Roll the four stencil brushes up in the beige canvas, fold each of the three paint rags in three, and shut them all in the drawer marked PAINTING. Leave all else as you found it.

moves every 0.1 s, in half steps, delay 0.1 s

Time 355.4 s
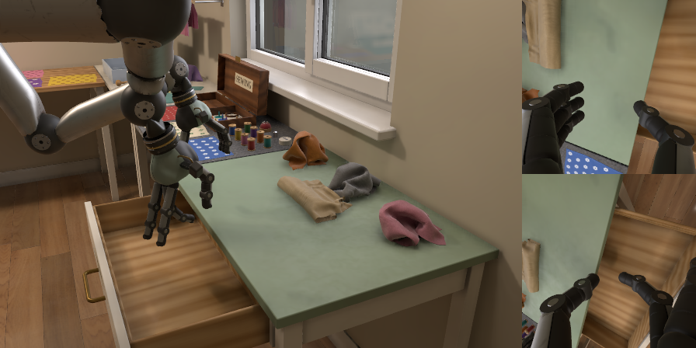C523 R465606456531594514434532432026t500477645i523602629m500521647r477603629e465506384 L463610545533594501415530457069t500544645i523457647m500457647r477457647e365589525

L496498500500500500500
hold
L498498499
hold
R494500506503504502500
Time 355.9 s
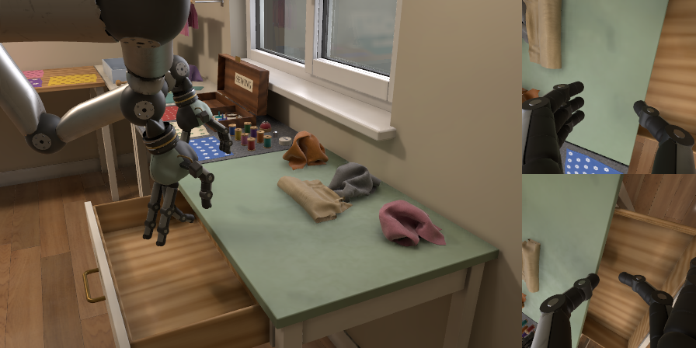C523 R465606456531594514434532432026t500477645i523602629m500521647r477603629e465506384 L463610545533594501415530457069t500544645i523457647m500457647r477457647e366589525

R489504515507508504500
R484508521512512507500
R479510529516516512500
R476512537520520514500
R472514544522526517500
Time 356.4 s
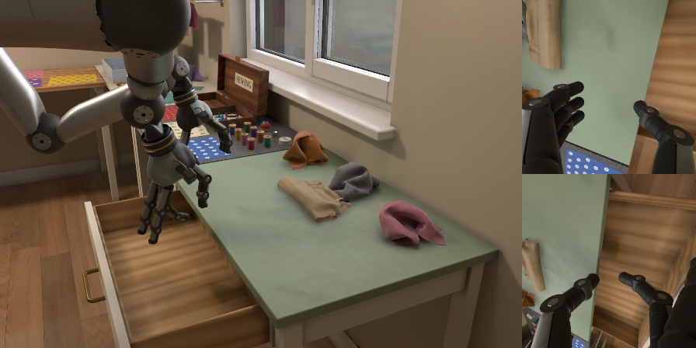C523 R461608461526594521425534443026t500477645i523602629m500521647r477603629e465508383 L463609545533594501415530457069t500544645i523457647m500457647r477457647e366589525

R470512552528532520500
R469510558532536525500e492546491
R469510563534542529500e492552486
R471506564535546531500e491552488
R476502567537550535500e487552486
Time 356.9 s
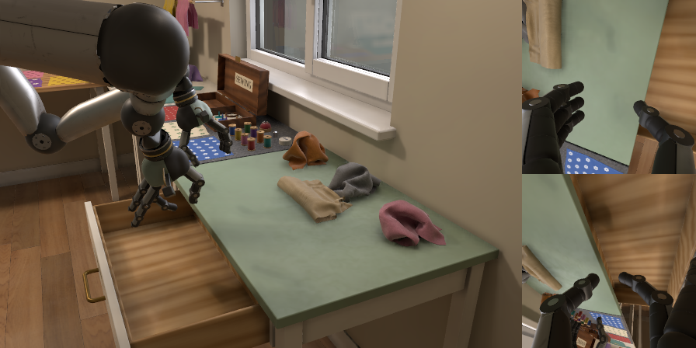C523 R453612477516591539405525481026t500477645i523602629m500521647r477603629e465519382 L463609545533594501415530457069t500544645i523457647m500457647r477457647e366589525

R480500567540556539500e484556484
R487494566540560543500e480560482
R497492563540562546500
R508488555543564550500
R522488547544568553500
